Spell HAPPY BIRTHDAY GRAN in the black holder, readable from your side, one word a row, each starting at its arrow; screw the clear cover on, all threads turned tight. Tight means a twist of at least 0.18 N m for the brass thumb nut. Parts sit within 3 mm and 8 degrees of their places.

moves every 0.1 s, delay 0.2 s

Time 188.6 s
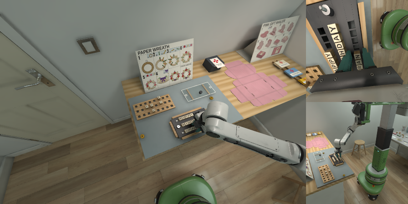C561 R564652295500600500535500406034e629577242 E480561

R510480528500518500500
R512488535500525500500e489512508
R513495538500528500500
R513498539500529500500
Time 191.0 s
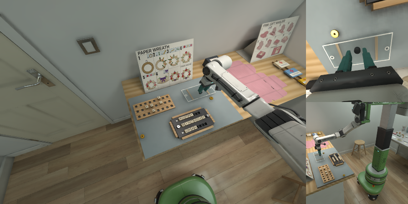C561 R586649360500600500406500465034e606583277 E480561

R500513499
R500513499
R500510500
R500506500
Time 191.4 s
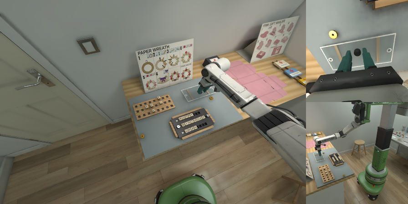C561 R587653360500600500406500465034e604584277 E480561

hold
hold
hold
hold
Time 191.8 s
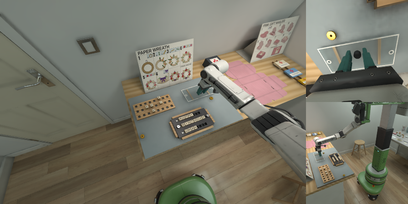C561 R586655360500600500406500465034e603585277 E480561

R500499500500499500476
hold
hold
R500500500
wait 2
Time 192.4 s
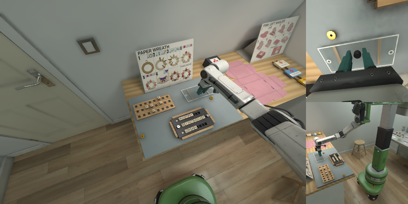C561 R586655360500600500407500465024e604585277 E480561

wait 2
R500499500
R500494500
R500487500
R500474499
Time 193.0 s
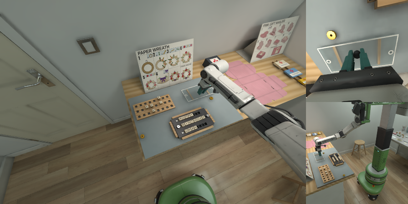C561 R586654360500600500407500465021e604585277 E480561

R498465495e513493496
R492467480e514501485
R486477463e511512472
R482488452e506520463
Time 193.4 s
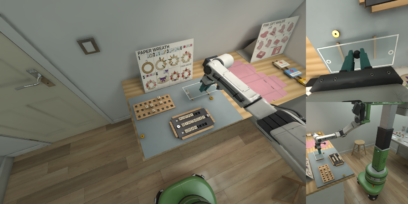C561 R585642357500600500407500465021e608583274 E480561

R481496449e501522460
R480499449e505516462
R480500450e516502467
R481500449e522493470
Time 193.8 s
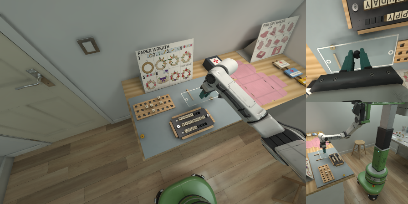C561 R578639337500600501407500465021e610591258 E480561

R481500448e523488473
R481501450e516494473
R482501453e508500472
R484501460
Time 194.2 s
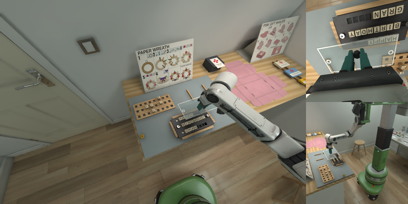C561 R570639316500600500407500465021e619588246 E480561

R487502467
R491504475
R493504482
R496504490
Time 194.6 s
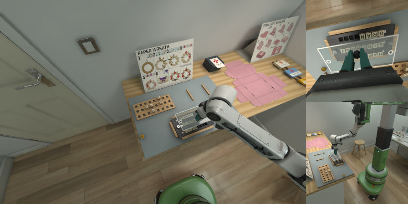C561 R565640302500600500406500465021e619589237 E480561

R499503496
R500502499
hold
hold
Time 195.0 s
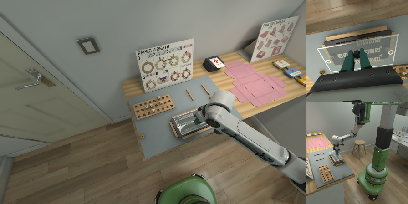C561 R564642299500600500406500465021e620590235 E480561

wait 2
R499501500
R499502500
R499503499
R500504500
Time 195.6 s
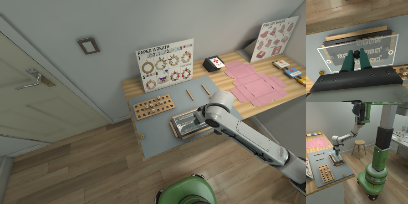C561 R563642299500600500407500465021e619590235 E480561

R500506500
R500507500
R500507500
R500505500
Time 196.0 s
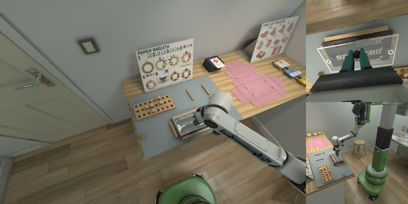C561 R563645299500600500406500465021e619590235 E480561

R500503500
hold
hold
hold
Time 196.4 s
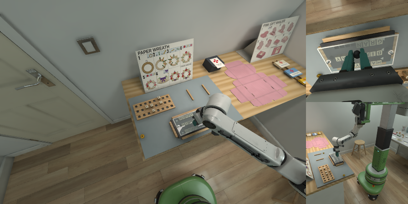C561 R563647299500600500407500465021e619590235 E480561

R500500500500500500517
hold
hold
hold
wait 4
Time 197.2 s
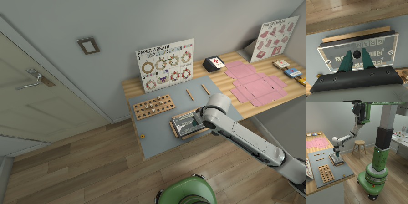C561 R563647299500600500407500465038e619590235 E480561

R500495499
R500487499
R489484498500495500500
R469487494500487500500
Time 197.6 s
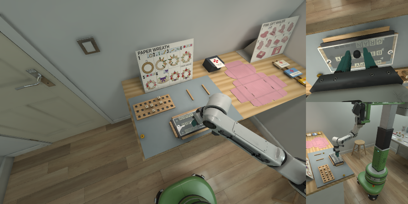C561 R563645299500600500406500465038e619590235 E480561

R453492491500477500500
R448496489500467499500
R447499489500461500500e484502543
R447500489500459500500e480502544
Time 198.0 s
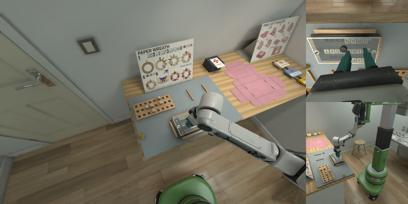C561 R547641296500600500422500438038e616591247 E480561

R446500489500459500500
R447500489500459500500
R447500489500459501500
R447499489500459501500
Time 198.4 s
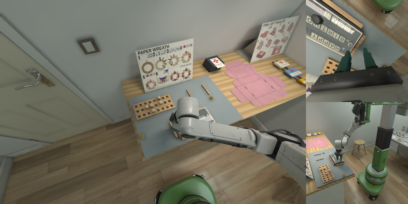C561 R525641291501600500470501405038e606591266 E480561

R446499489500460500500
R446500489500460500500
R447502488499459501500
R449506489500459501500
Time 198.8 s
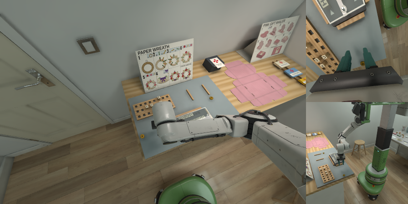C561 R503641287501600500527500404038e588590283 E480561

R456514491500465501500
R467523493500474500500
R480526496500484500500
R491523499
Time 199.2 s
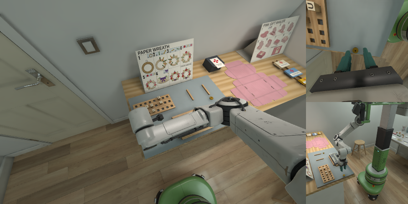C561 R485646282501600500570500429038e570587293 E480561

R498515500
R500508500500500501500
hold
R500501500
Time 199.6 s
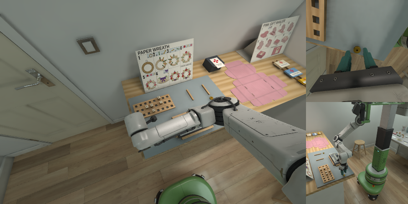C561 R483653282500600500574500433038e567588293 E480561

hold
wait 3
R500506500
R500512500
R500514500
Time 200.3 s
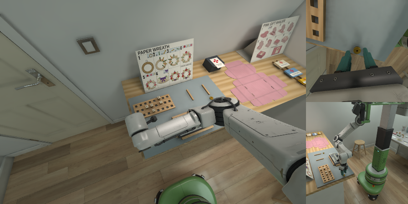C561 R483654282500600500574500433038e567588293 E480561

R501513500
R500509500
R500506500
hold
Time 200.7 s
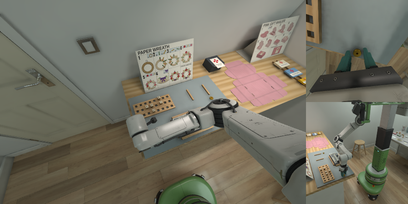C561 R483659282500600500574500433038e567589291 E480561

hold
hold
R500499500500500500472
hold
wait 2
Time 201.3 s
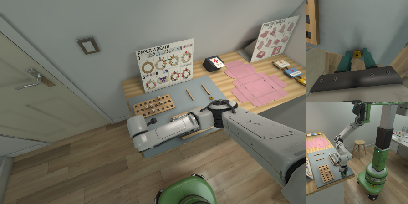C561 R483660282500600500574500433038e567590291 E480561

hold
hold
hold
hold
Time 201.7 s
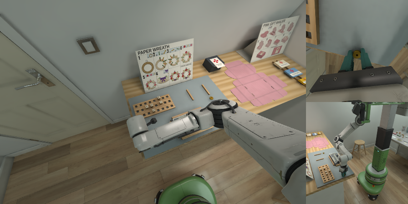C561 R483660282500600500574500433024e567590291 E480561

R500496500
R500489500
R501477500500496500500
R501464500500490500500
R506457501500480500500
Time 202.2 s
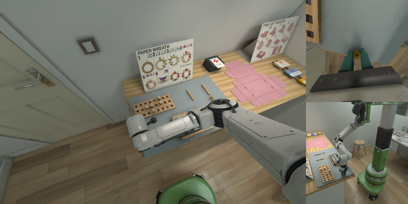C561 R483656282500600500576500435024e567588293 E480561

R515457503500470500500
R528466507500464500500
R538479509499463499500
R545490510499462499500
